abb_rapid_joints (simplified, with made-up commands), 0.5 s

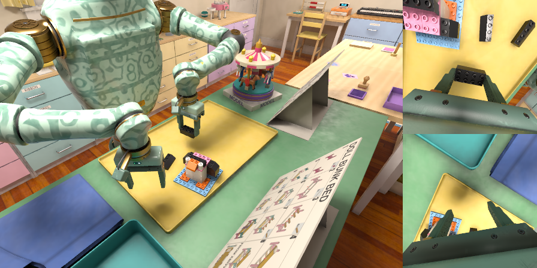R joints 85 43 -90 98 110 -99 -49, 499 -209 116, -1 1 -100, -71 -71 0, 79. L joints 85 23 -96 110 107 -101 39, 395 52 107, -1 0 -100, -99 -16 1, 63. Torso joints 305. Base. Camera 883 -382 598, -55 56 -62, 72 69 -1
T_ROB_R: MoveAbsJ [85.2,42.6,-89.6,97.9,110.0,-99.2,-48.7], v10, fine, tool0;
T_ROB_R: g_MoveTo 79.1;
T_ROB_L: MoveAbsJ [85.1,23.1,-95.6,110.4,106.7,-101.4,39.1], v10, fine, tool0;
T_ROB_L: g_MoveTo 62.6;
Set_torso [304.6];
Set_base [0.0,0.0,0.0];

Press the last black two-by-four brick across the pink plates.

T_ROB_L: MoveAbsJ [86.7,9.8,-90.9,79.2,111.6,-102.4,24.2], v300, fine, tool0;
T_ROB_L: g_MoveTo 52.6;
Set_base [0.1,0.0,0.0];
